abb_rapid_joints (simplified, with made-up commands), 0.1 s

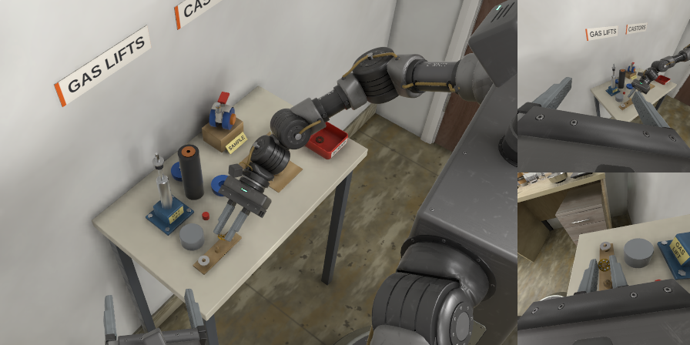R joints 59 16 -94 73 -20 16 -130, 537 80 51, 3 88 -47, 100 -3 0, 22. L joints -32 60 52 131 -42 15 -119, 426 400 368, 75 -64 -20, -67 -70 -26, 110. Torso joints 736. Camera 64 642 1179, 35 -52 -78, -84 -55 -1
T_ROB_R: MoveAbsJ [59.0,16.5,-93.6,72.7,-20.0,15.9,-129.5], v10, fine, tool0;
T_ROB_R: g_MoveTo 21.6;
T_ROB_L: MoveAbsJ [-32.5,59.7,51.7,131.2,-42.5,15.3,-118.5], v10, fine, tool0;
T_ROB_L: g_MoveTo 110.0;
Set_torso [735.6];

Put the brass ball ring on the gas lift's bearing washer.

T_ROB_R: MoveAbsJ [62.6,18.0,-92.0,78.4,-23.2,11.5,-124.7], v300, fine, tool0;
T_ROB_R: g_MoveTo 0.0;
